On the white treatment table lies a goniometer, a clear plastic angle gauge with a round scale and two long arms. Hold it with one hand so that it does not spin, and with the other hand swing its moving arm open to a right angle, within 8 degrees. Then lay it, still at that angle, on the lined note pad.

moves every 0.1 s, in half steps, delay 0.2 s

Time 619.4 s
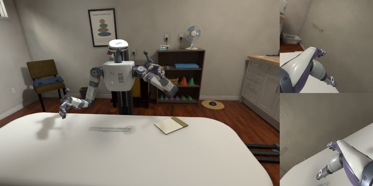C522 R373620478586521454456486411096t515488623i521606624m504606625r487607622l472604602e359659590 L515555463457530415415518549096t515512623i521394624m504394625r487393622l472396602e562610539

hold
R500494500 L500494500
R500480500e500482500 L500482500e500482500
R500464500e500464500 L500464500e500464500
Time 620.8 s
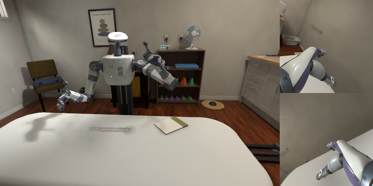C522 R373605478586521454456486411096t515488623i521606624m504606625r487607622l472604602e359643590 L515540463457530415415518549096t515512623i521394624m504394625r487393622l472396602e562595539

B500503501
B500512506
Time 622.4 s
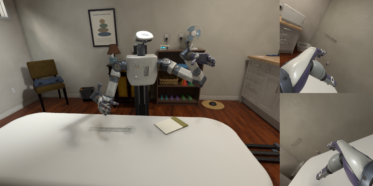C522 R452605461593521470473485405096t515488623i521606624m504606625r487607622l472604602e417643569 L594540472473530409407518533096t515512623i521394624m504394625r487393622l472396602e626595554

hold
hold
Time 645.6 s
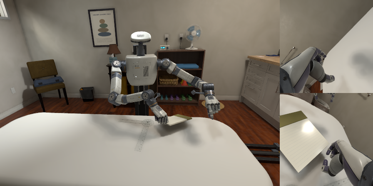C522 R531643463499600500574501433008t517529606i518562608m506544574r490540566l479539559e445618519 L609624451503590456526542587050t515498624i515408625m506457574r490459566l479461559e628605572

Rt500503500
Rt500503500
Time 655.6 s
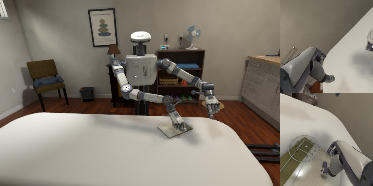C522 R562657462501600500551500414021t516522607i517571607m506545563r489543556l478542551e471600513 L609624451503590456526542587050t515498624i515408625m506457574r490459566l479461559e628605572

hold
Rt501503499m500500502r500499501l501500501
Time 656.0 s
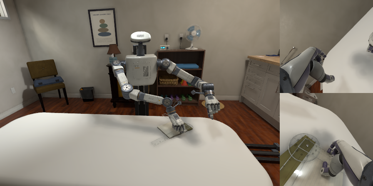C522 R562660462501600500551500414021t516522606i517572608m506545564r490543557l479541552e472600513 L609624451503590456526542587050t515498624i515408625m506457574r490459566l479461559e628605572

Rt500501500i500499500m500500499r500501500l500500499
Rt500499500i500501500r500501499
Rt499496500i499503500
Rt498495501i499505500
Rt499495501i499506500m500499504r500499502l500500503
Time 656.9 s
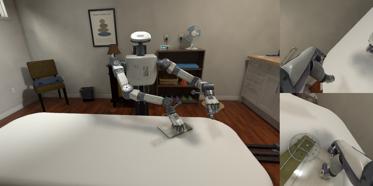C522 R562660462501600500551500414029t515517607i516579607m506544568r490541560l478541554e472600513 L609624451503590456526542587050t515498624i515408625m506457574r490459566l479461559e628605572

R494434502498498500500t500496504i499504506m500499503r500499503e477458473
R480422507492488496500t500492512i499513517m500500502l500500502e443454464
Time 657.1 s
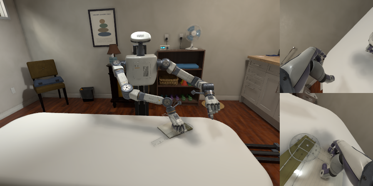C522 R562659462501600500551500414030t516516607i516578608m506544572r490540562l479539557e472600513 L609624451503590456526542587050t515498624i515408625m506457574r490459566l479461559e628605572

R462428510484480491500t500484516i499517516
R443440516483474487500t499485513i500513510r500501501
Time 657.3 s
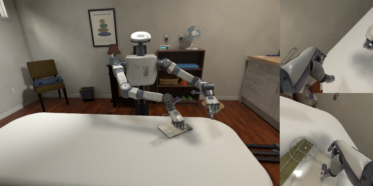C522 R561650462501600499553498415033t515514609i515581611m506543573r490539564l479539558e470596511 L609624451503590456526542587050t515498624i515408625m506457574r490459566l479461559e628605572

R435450519481470487500t501490506r500501501
R431456521481470487500r500501501
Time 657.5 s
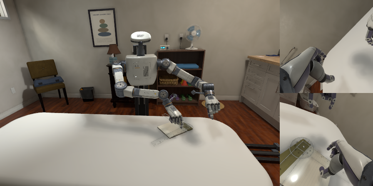C522 R556643463505600492560490420050t516504621i515594624m506544574r490539564l478539559e461593507 L609624451503590456526542587050t515498624i515408625m506457574r490459566l479461559e628605572

R431458521479470485500t500499500r500500501e382490501
R429458521479468485500r500500501e384488509
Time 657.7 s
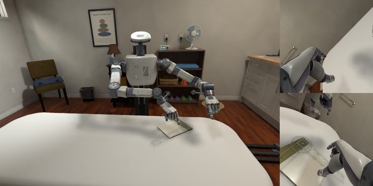C522 R549638465511598485567482428057t516498625i515597625m506544574r490540565l478539559e448593505 L609624451503590456526542587050t515498624i515408625m506457574r490459566l479461559e628605572

R429460521481470487500e391486515
R439464519484474489500
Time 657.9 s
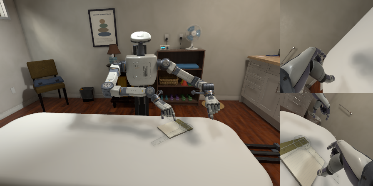C522 R542633467519596479573472438057t516498625i515597626m506544574r490540565l478539560e436592505 L609624451503590456526542587050t515498624i515408625m506457574r490459566l479461559e628605572

R453472514486478491500
R474484507492488494500
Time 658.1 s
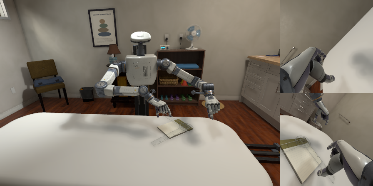C522 R535629469525593474578465448058t515497624i515597626m506544574r490540566l478539560e424591507 L609624451503590456526542587050t515498624i515408625m506457574r490459566l479461559e628605572

R490496502
hold
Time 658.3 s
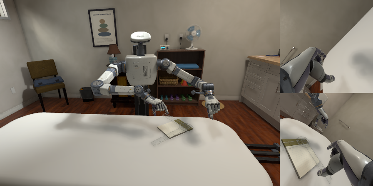C522 R531626470530591472580460456058t515497624i515597626m506544574r490540566l478539560e416589509 L609624451503590456526542587050t515498624i515408625m506457574r490459566l479461559e628605572

hold
hold
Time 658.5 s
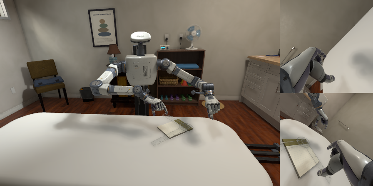C522 R530626470531591472580460456058t515497624i515597626m506544574r490540566l478539560e414589510 L609624451503590456526542587050t515498624i515408625m506457574r490459566l479461559e628605572

hold
hold
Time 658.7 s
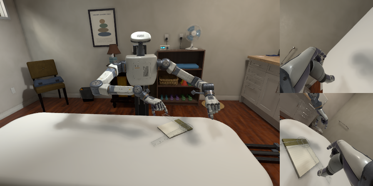C522 R530626470530591472580460456058t515497624i515597626m506544574r490540566l478539560e414589510 L609624451503590456526542587050t515498624i515408625m506457574r490459566l479461559e628605572

hold
hold
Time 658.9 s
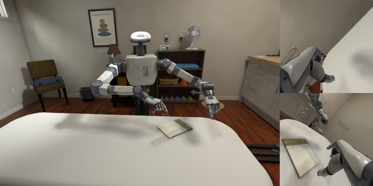C522 R530626470530591472580460456058t515497624i515597626m506544574r490540566l478539560e414589510 L609624451503590456526542587050t515498624i515408625m506457574r490459566l479461559e628605572

hold
hold
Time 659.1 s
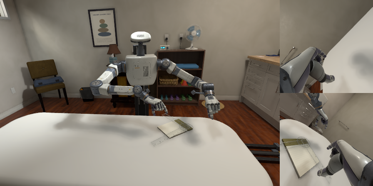C522 R530626470530591472580460456058t515497624i515597626m506544574r490540566l478539560e414589510 L609624451503590456526542587050t515498624i515408625m506457574r490459566l479461559e628605572

hold
hold
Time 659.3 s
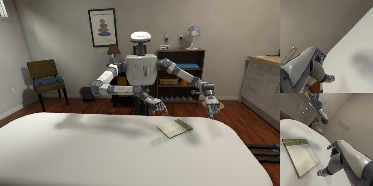C522 R530626470530591472580460456058t515497624i515597626m506544574r490540566l478539560e414589510 L609624451503590456526542587050t515498624i515408625m506457574r490459566l479461559e628605572

done
